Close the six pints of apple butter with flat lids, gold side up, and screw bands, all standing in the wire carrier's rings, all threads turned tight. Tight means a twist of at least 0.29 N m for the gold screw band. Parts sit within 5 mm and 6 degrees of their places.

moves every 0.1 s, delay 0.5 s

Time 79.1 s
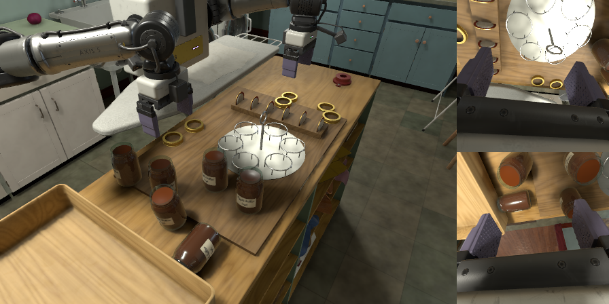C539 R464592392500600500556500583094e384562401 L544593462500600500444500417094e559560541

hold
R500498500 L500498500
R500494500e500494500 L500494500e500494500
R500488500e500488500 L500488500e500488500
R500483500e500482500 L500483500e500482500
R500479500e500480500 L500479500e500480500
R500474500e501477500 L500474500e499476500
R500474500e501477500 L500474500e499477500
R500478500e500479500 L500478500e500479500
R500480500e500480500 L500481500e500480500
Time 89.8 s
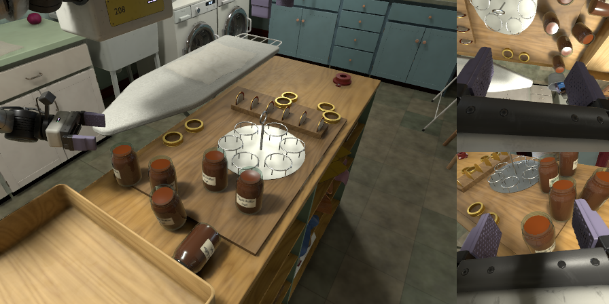C539 R412617419598515510510500400094e342548368 L519544423500600500444500417094e533511502

L502503502
L504507505
L509516510
L514525516500500500485
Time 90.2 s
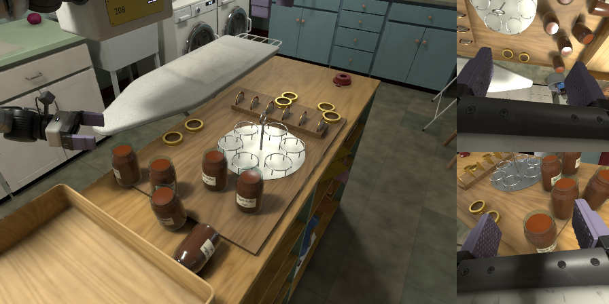C539 R412617420598516510511500401094e342547368 L519544423500600500444500417094e533511502

L520534521
L523540525
L525544527
L526544528e514523532
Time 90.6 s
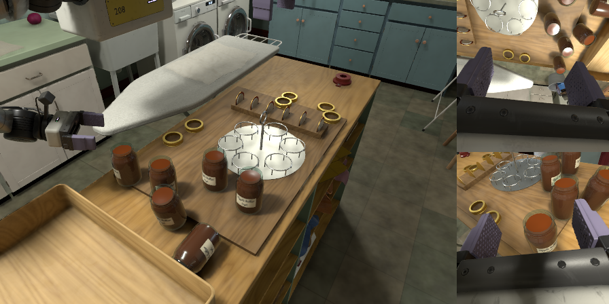C539 R412617420598516510511500401094e342547368 L521547425500600500444500417094e535513505

Re497500502 L526544528e512521532
L525543528e509520529
L525544528
L525543527
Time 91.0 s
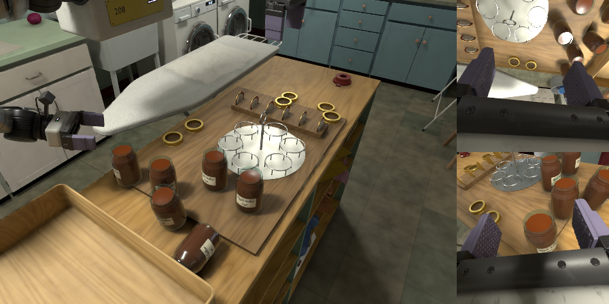C539 R412617420598516510511500401094e342547368 L530562435500600500444500417081e542522516

L526543527
L525544528
L525544528
L526544528e500519523
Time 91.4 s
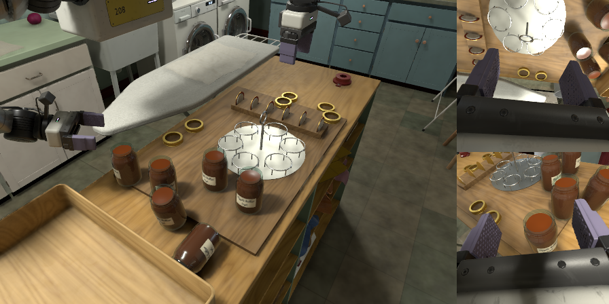C539 R411617420598516511511500401094e340548369 L540581447500600500444500417079e546531528

L526544527e499517520
L526543527e498518519
L525544528e498518516
L525543528
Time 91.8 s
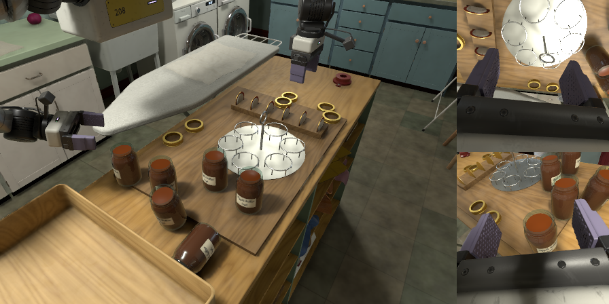C539 R412617420598516510511500401094e340547369 L551599458500600500444500417079e547541539

L525543527
L524544526
L521540523
L517534518
